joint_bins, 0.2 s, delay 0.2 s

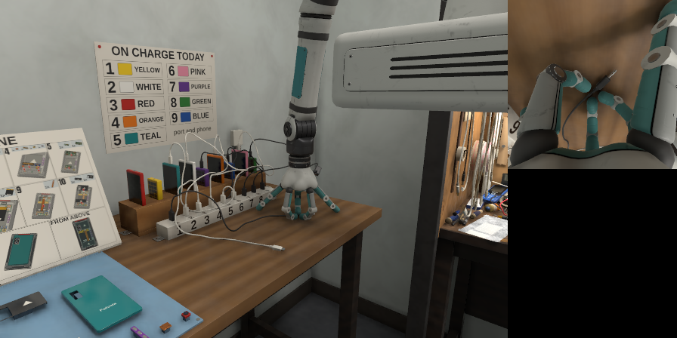R joints 25 64 103 0 13 -152, 480 -193 -1, 0 0 -100, -60 80 0, 19, tips 0 -18 132, 111 -36 131, 10 14 132, -11 14 132, -113 -36 129. Torso joints 851. Base. Camera -31 560 354, 65 -72 -23, -74 -67 -1

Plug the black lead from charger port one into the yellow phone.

128 128 128 128 128 128 16 128 131 128 127 128 129 126 125 128 130 125 128 128 128 128 128 128 128 128
